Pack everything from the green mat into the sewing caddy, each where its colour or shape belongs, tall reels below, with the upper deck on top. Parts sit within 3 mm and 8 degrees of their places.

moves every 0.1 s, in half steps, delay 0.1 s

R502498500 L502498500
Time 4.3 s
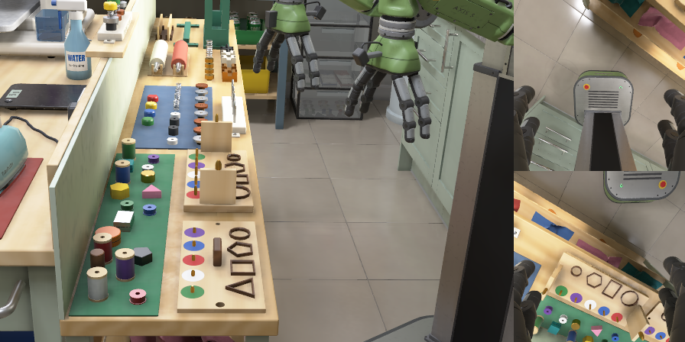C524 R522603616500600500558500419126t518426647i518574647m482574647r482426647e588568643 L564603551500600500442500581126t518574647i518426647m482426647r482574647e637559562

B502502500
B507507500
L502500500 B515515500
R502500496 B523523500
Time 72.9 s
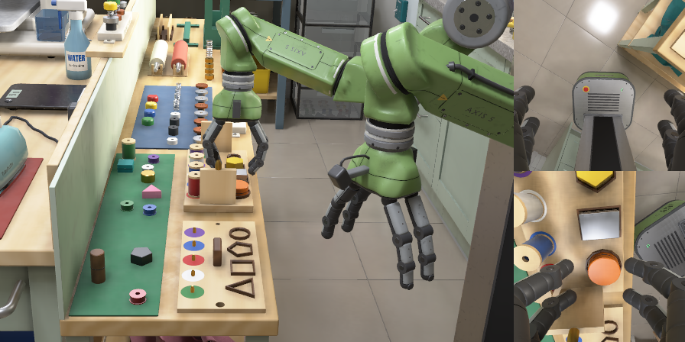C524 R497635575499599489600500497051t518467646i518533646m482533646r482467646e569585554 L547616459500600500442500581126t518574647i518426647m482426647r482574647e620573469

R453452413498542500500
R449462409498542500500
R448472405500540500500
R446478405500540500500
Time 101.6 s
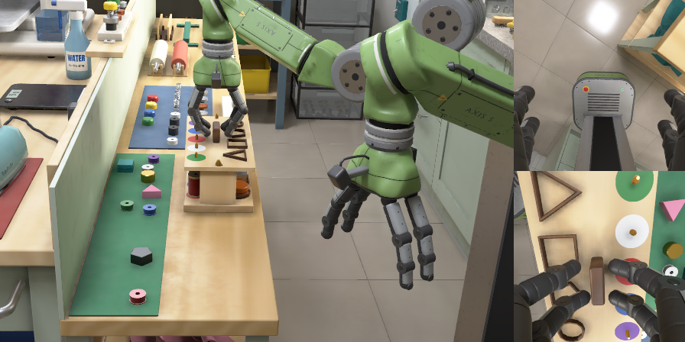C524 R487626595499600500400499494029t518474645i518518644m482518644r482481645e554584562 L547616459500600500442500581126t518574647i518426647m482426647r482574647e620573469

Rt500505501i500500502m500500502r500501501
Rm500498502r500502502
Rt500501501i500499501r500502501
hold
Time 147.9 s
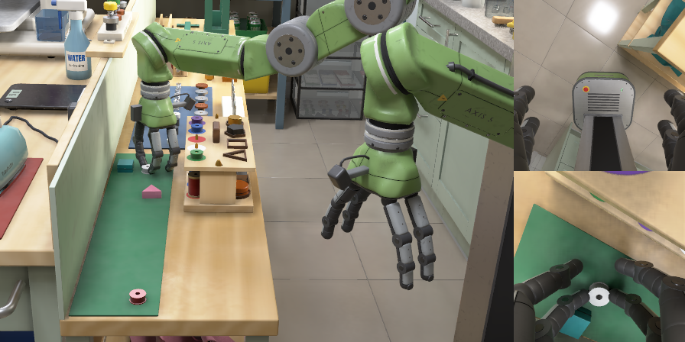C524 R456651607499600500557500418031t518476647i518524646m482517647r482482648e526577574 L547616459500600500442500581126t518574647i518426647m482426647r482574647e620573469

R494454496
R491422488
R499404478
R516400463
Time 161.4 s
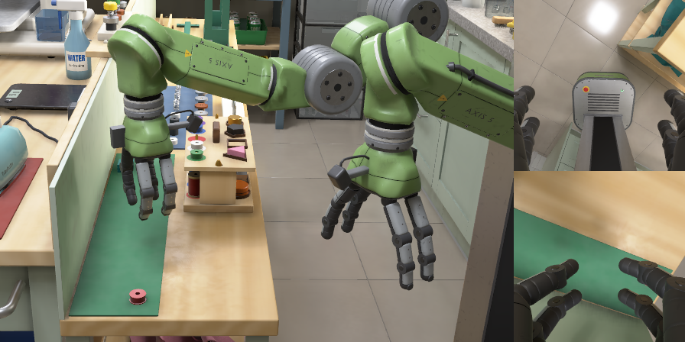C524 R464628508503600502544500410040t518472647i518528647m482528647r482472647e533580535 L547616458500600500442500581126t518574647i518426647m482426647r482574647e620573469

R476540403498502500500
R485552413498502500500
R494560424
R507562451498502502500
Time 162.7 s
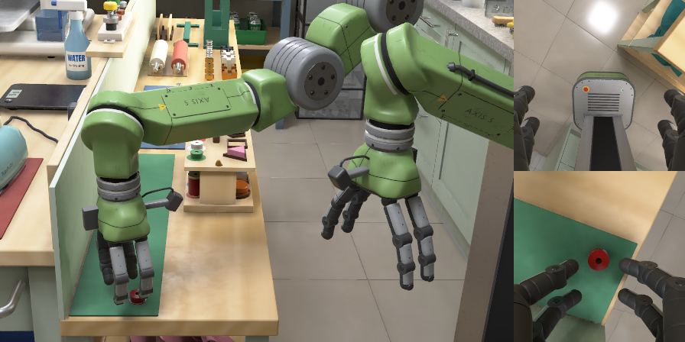C524 R460647482503600502542500409040t518472647i518528647m482528647r482472647e525574521 L547616458500600500442500581126t518574647i518426647m482426647r482574647e621573469

hold
hold
hold
R504506502t500502500i500499500m500499500r500501500
R504512500t500509498i500487497m500487497r500513497
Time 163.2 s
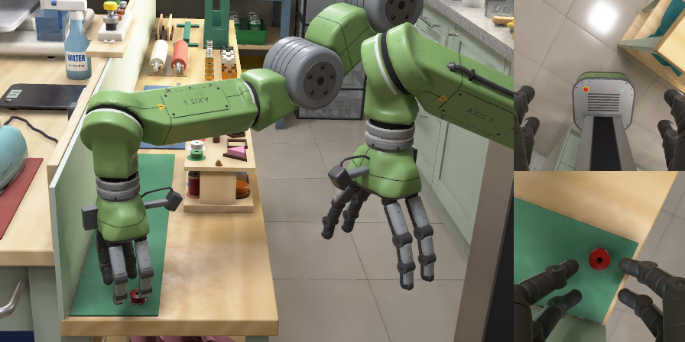C524 R460647482503600502542500409040t518472647i518528647m482528647r482472647e524574521 L547616458500600500442500581126t518574647i518426647m482426647r482574647e621573469

R504516500t500502500i500498500m500498500r500503500
R500514500500500500500t500506499i500492498m500492498r500509498
R502514502t500499501i500503501m500503501r500497501
R502508502i500502501m500502501
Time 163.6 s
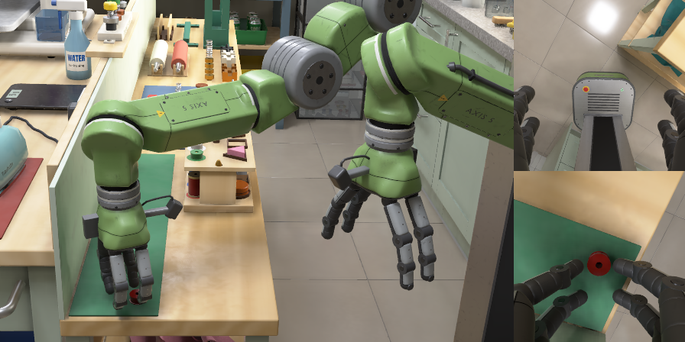C524 R460650482503600502542500409027t518478646i518521645m482521645r482480646e524574520 L547616458500600500442500581126t518574647i518426647m482426647r482574647e621573469

hold
R502500500
hold
hold
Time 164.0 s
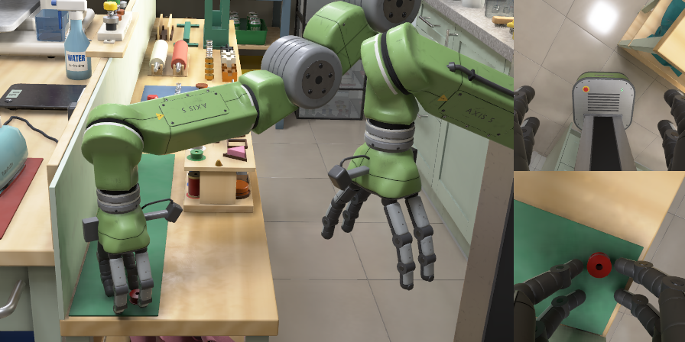C524 R460651482503600502542500409031t518477647i518523646m482523647r482477646e524574520 L547616458500600500442500581126t518574647i518426647m482426647r482574647e621573469

Rt500507500i500493500
hold
hold
Ri500496500
R502498502t500504499i500494499
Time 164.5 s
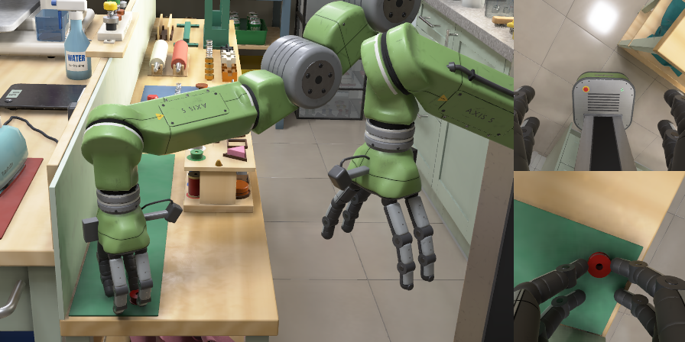C524 R460651482503600502542500409020t518482647i518518647m482524647r482477646e524574520 L547616458500600500442500581126t518574647i518426647m482426647r482574647e621573469

Rt500505499i500492499
Rt500507499i500491498
Rt500507498i500489497
Rt500508498i500488496
Rt500509497i500487495
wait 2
R502478504
R505456510
R506436528
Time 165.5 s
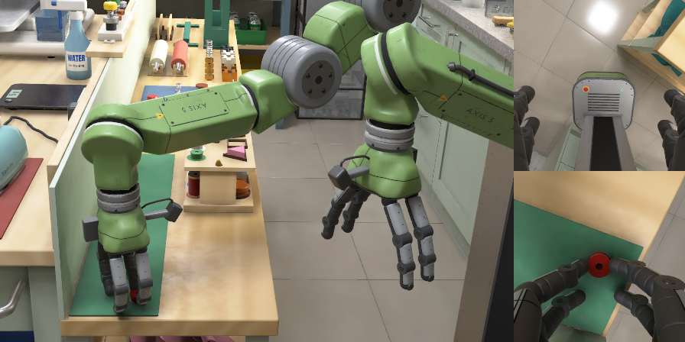C524 R460650482503600502542500409018t518483647i518517647m482524647r482477646e524574520 L547616458500600500442500581126t518574647i518426647m482426647r482574647e621573469

R509428552
R510430576
R513440591
R514454601
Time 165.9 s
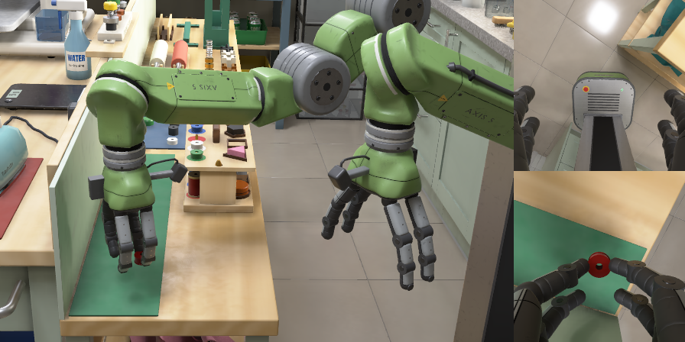C524 R462637491502600501542500409018t518483647i518517647m482524647r482477646e528578527 L547616458500600500442500581126t518574647i518426647m482426647r482574647e621573469

R514462605
R514468607
R514472609
R514478609
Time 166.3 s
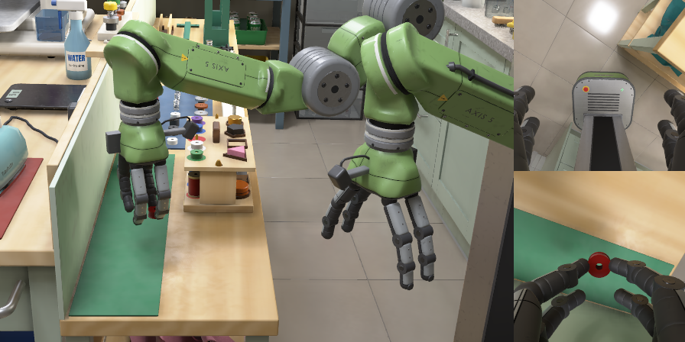C524 R464628512502600501542500409018t518483647i518517647m482524647r482477646e534582537 L547616458500600500442500581126t518574647i518426647m482426647r482574647e620573469

R514480609
R515484611
R515486611
R514488609
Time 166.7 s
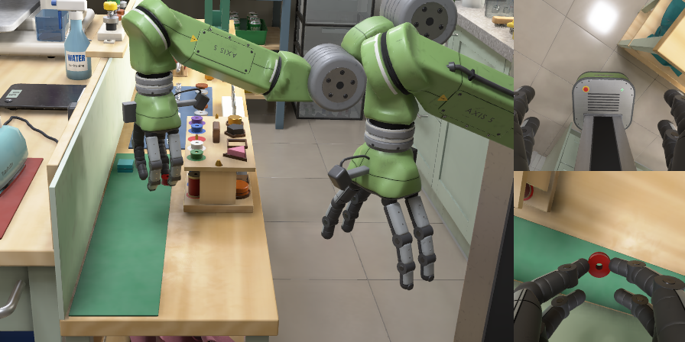C524 R467624534503600501542500409018t518483647i518517647m482524647r482477646e539582545 L547616458500600500442500581126t518574647i518426647m482426647r482574647e620573469

R515488611
R516490609
R517492611
R514496609
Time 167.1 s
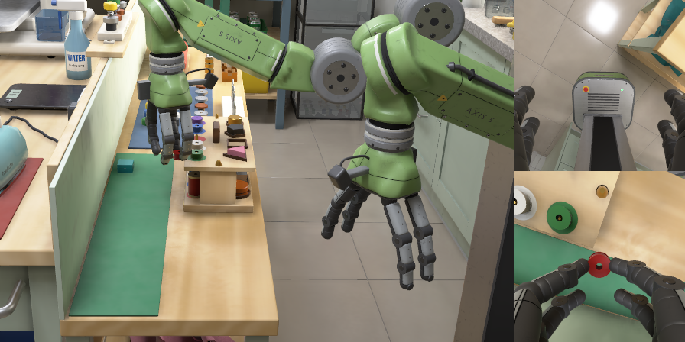C524 R470622557503600501542500409018t518483647i518517647m482524647r482477646e542581553 L547616459500600500442500581126t518574647i518426647m482426647r482574647e620573469

R514496609
R514498607
R514500599
R513504581
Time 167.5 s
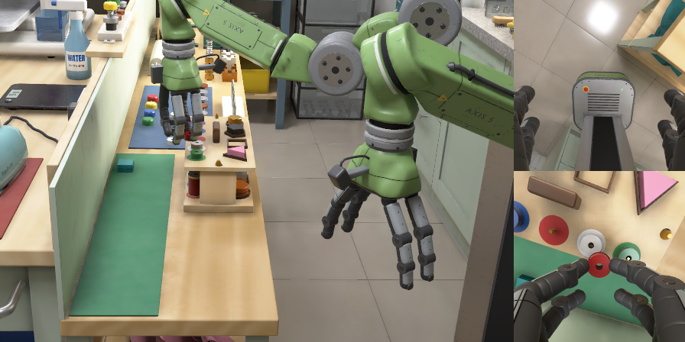C524 R472622579503600501542499409018t518483647i518517647m482524647r482477646e542580560 L547616459500600500442500581126t518574647i518426647m482426647r482574647e620573469

R511506559
R508504532
hold
hold
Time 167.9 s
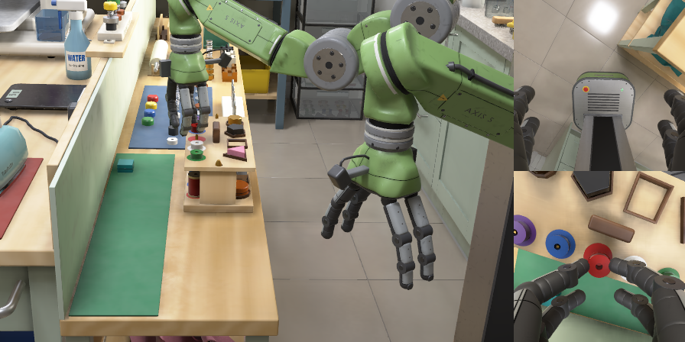C524 R474623592503600501542500409018t518483647i518517647m482524647r482477646e542580564 L547616459500600500442500581126t518574647i518426647m482426647r482574647e620573469

hold
R502498500502500500500
hold
R502502500
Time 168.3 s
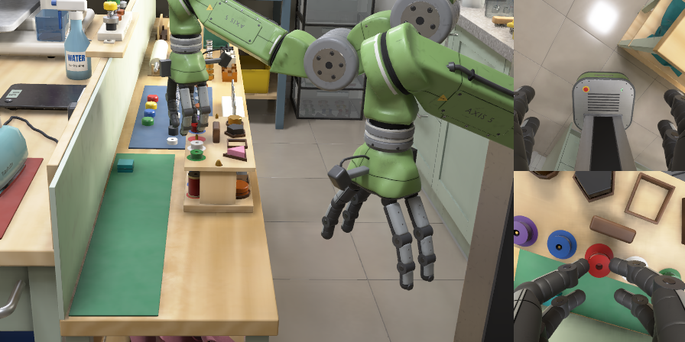C524 R474623593503600502542500409018t518483647i518517647m482524647r482477646e542580564 L547616458500600500442500581126t518574647i518426647m482426647r482574647e620573469

R502508500
R502512498
R502514498
R502514498
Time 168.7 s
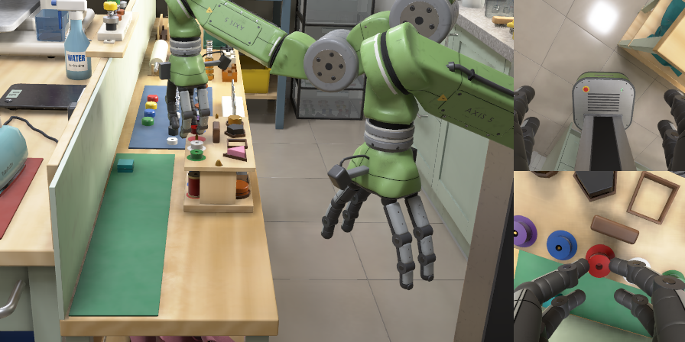C524 R474625593503600502542501409018t518483647i518517647m482524647r482477646e542581564 L547616459500600500442500581126t518574647i518426647m482426647r482574647e620573469

R502514500
R502508500
hold
hold
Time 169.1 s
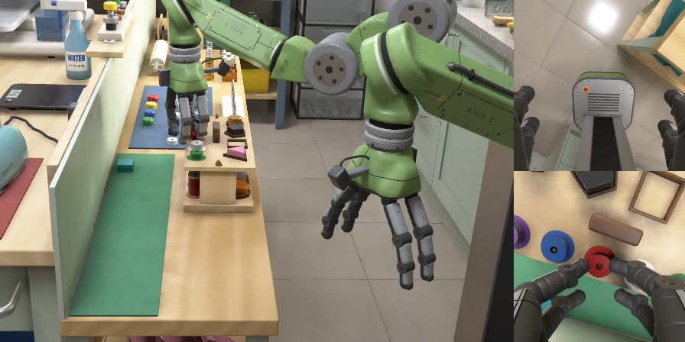C524 R474628592504600502542501409018t518483647i518517647m482524647r482477646e542582564 L547616459500600500442500581126t518574647i518426647m482426647r482574647e620573469

R504498500
Rt500489500i500508500
Rt500483499i500511500
R502498500t500485497i500510499
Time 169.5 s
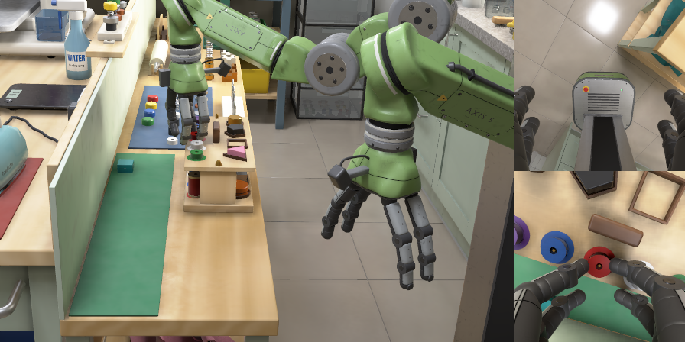C524 R474628592503600502542501409020t518482647i518518647m482524647r482477646e542582564 L547616459500600500442500581126t518574647i518426647m482426647r482574647e620573469

Rt500493499i500506500
Rt500504500i500500499
Rt500507501i500498500
hold
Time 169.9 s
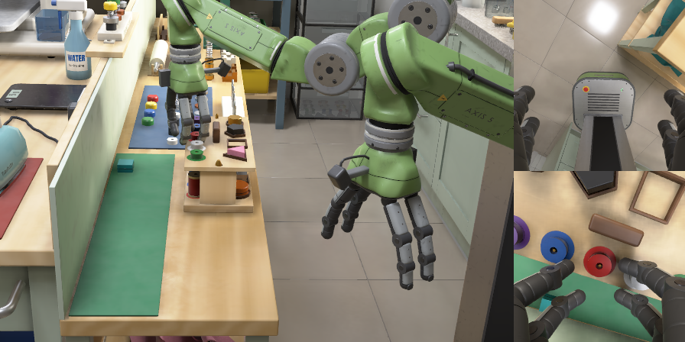C524 R474628593503600502542501409042t518469646i518527647m482524647r482477646e542582564 L547616459500600500442500581126t518574647i518426647m482426647r482574647e620573469

Rt500503500i500498500
Rt500502500
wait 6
R504498498
hold
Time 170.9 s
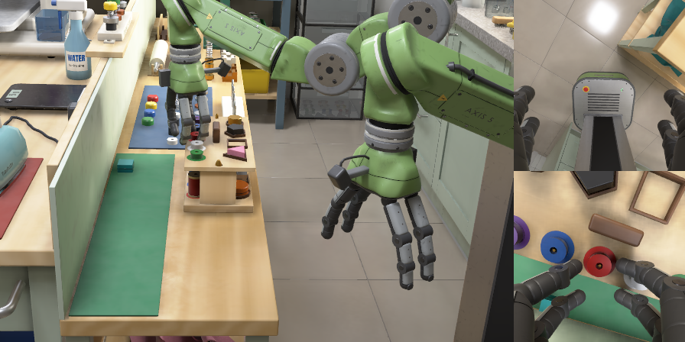C524 R474628593503600502542501409033t518476646i518525646m482524647r482477646e542582564 L547616459500600500442500581126t518574647i518426647m482426647r482574647e620573469

hold
hold
R500482502t500501500i500497499m500497499r500503499
R492470506500502502500t500505499i500492498m500492498r500508498
R465472518498508506500t500501500i500499500m500501500r500499500
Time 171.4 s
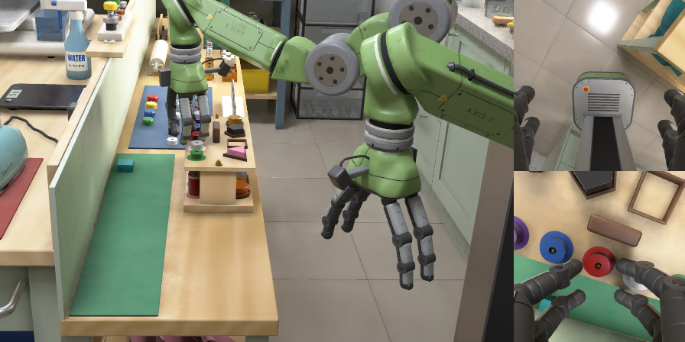C524 R474627592503600502542501409032t518476646i518524646m482523646r482477646e542582564 L547616459500600500442500581126t518574647i518426647m482426647r482574647e620573469

R440488532496514508500i500502501m500503501r500497501
R422506539495516512500t500498501
R418522541495516514500
R422538539495518514500
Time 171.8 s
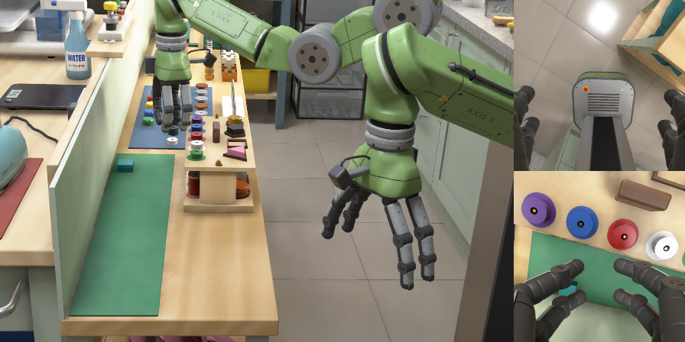C524 R463624598499600500535501406030t518477646i518523646m482523647r482477646e533578569 L547616458500600500442500581126t518574647i518426647m482426647r482574647e620573469

R432550534495518514500
R447564525497518516500
R463572518499516516500
R481566511499514514500
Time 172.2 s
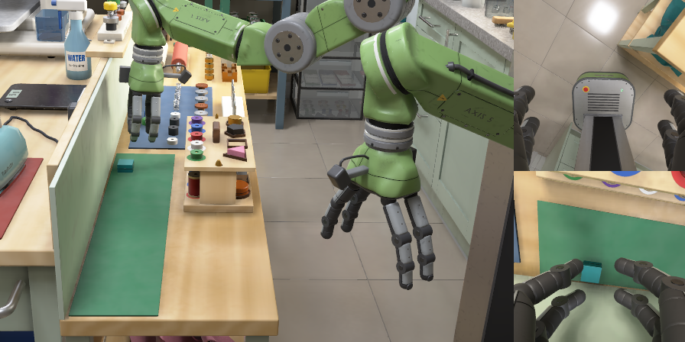C524 R448634605490599497523499403031t518477647i518524647m482524647r482477647e525575574 L547616459500600500442500581126t518574647i518426647m482426647r482574647e620573469

R492552504499510510500
R500530500
R502510500500502504500
hold
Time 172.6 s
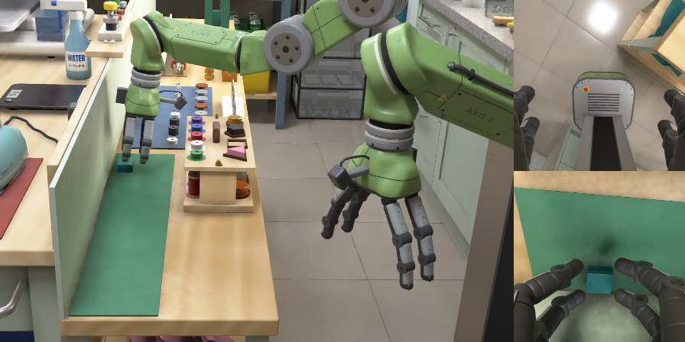C524 R445645606484599497516499401031t518477647i518524647m482524647r482477647e524577575 L547616459500600500442500581126t518574647i518426647m482426647r482574647e620573469

hold
R504506498t500497500i500503500m500503500r500497500
R502514498t500496500i500504500m500504500r500496500
R502518498
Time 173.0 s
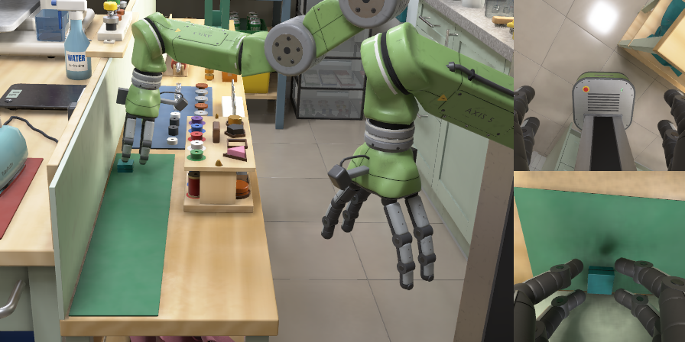C524 R445646607483598497516500401032t518476647i518524647m482524647r482476647e525577575 L547616458500600500442500581126t518574647i518426647m482426647r482574647e620573469

R502516500
R502512500
R504508500
R504504500
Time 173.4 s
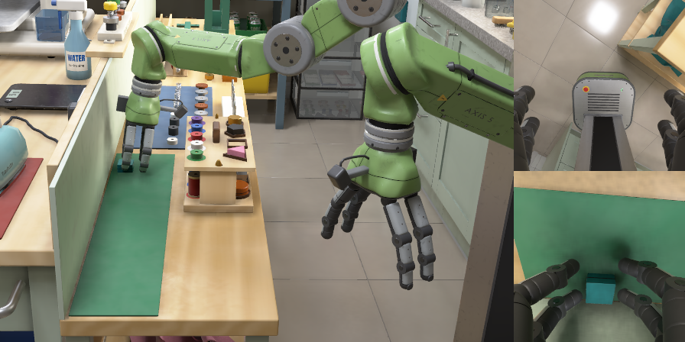C524 R445650607483599497516500401039t518473647i518527647m482527647r482473647e524577575 L547616459500600500442500581126t518574647i518426647m482426647r482574647e620573469

hold
hold
hold
Rm500492500r500508500
hold
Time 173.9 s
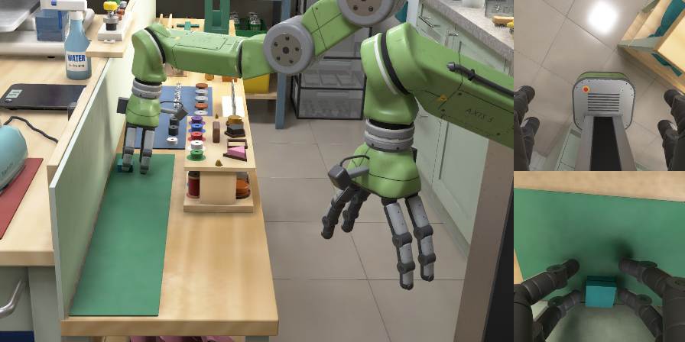C524 R445651607483598497516500401039t518473647i518527647m482527647r482473647e524577575 L547616459500600500442500581126t518574647i518426647m482426647r482574647e620573469

hold
Rm500495500r500505500
Rm500492499r500507499
Rm500490498r500510498
Rm500487496r500512497
Rm500486495r500514495
Rm500485495r500515495
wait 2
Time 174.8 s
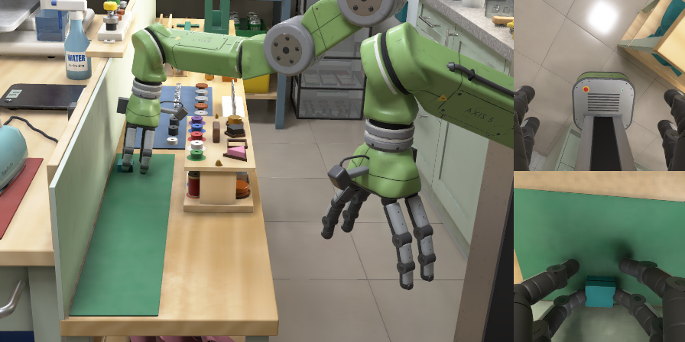C524 R445651607483598497516500401039t518473647i518527647m482522647r482479647e524577575 L547616459500600500442500581126t518574647i518426647m482426647r482574647e620573469

R504478498500508500500
R506454498500518500500
R512430495500532500500
R520418491500544500500
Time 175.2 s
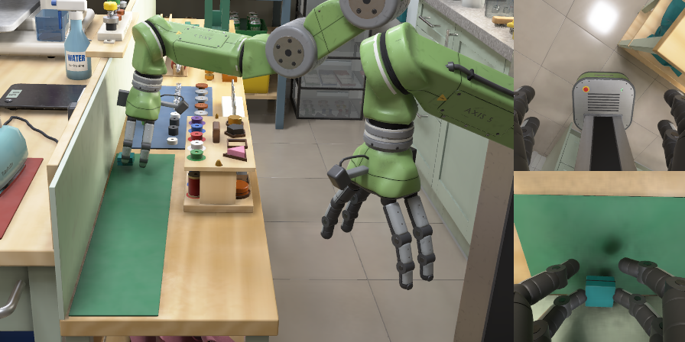C524 R445645606483598499508500400039t518473647i518527647m482522647r482479647e526578574 L547616459500600500442500581126t518574647i518426647m482426647r482574647e620573469

R531414486500550500500
R543418481500552500500
R555426477500552500500
R561434474498554498500
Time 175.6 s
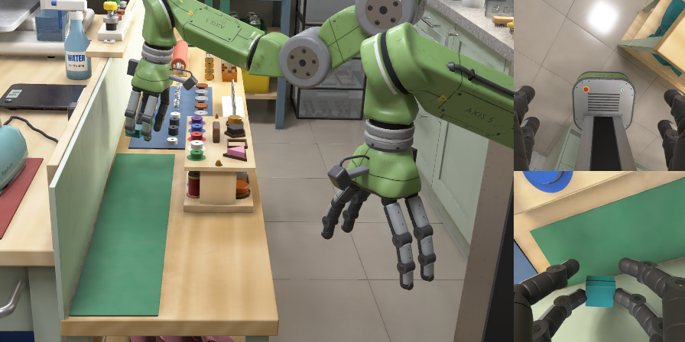C524 R452629603482598505473500404039t518473647i518527647m482522647r482479647e531581570 L547616458500600500442500581126t518574647i518426647m482426647r482574647e620573469

R568444472498554498500
R574454470498552498500
R580464467500552498500
R582470467500552498500
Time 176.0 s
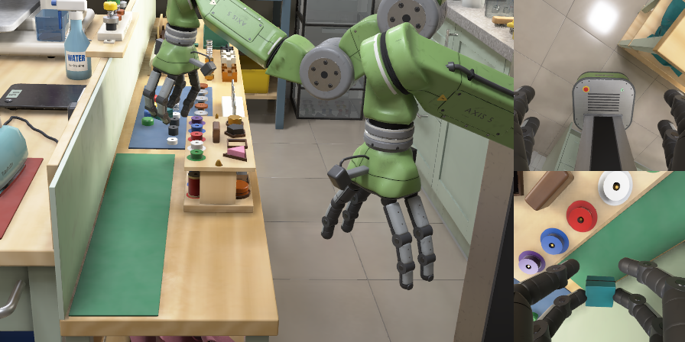C524 R466618598485598510440499420039t518473647i518527647m482522647r482479647e540584565 L547616459500600500442500581126t518574647i518426647m482426647r482574647e620573469

R584478465498552498500
R586484465498552498500
R586492465500554498500
R586500465500554498500
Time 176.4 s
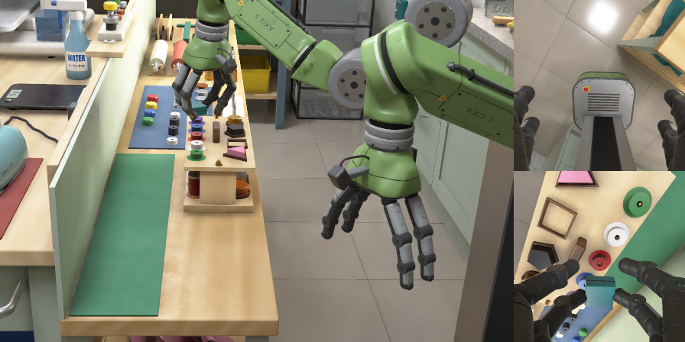C524 R483614591490598514415499447039t518473647i518527647m482522647r482479647e552587559 L547616458500600500442500581126t518574647i518426647m482426647r482574647e620573469

R584516467498552498500
R574530470498548498500
R549544481500534498500
R522548493500516498500
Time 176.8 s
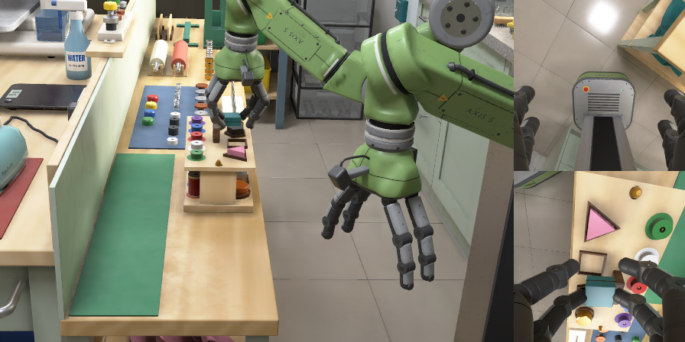C524 R498617584495599517402499479039t518473647i518527647m482522647r482479647e566589554 L547616458500600500442500581126t518574647i518426647m482426647r482574647e620573469

R504534500
hold
R502502500500500500500
hold
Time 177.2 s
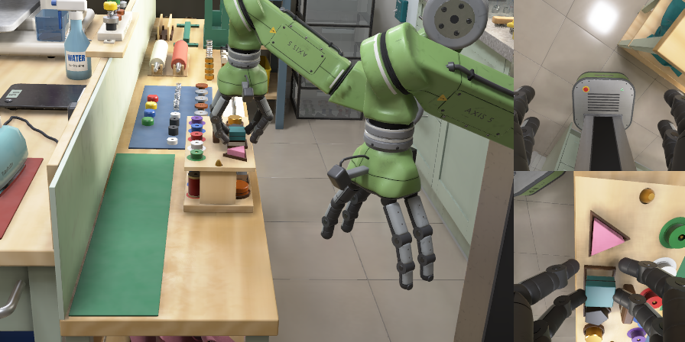C524 R499623584497599517401500483039t518473647i518527647m482522647r482479647e569593553 L547616459500600500442500581126t518574647i518426647m482426647r482574647e620573469

hold
R504502500500502500500
R504510500500504500500
R502514500500504500500
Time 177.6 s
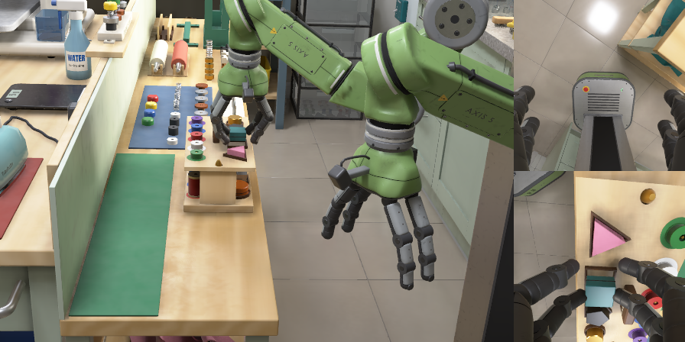C524 R499624584497599517401500484039t518473647i518527647m482522647r482479647e569593553 L547616458500600500442500581126t518574647i518426647m482426647r482574647e620573469

R502514500
R502510500
R502508500
hold
